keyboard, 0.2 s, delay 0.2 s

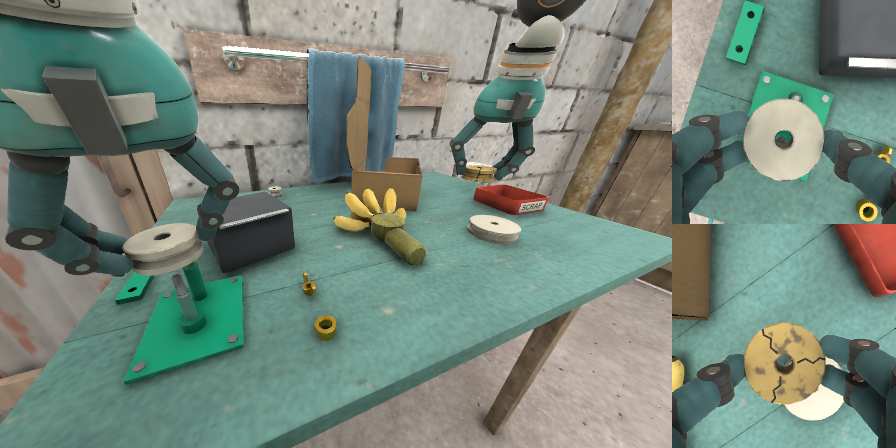R 272 88 425, 6 96 29, 98 0 -19, 47, tips 0 -33 145, 12 32 147, -12 31 147. L -151 95 170, -21 93 30, 80 -1 59, 47, tips 0 33 145, 12 -31 147, -12 -31 146. Base. Head -15 26. Camera 201, 0 43 90, 100 0 0

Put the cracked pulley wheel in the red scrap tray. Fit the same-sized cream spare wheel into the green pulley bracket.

R> d40 f1 w26 i1 e6 x14 L> x14
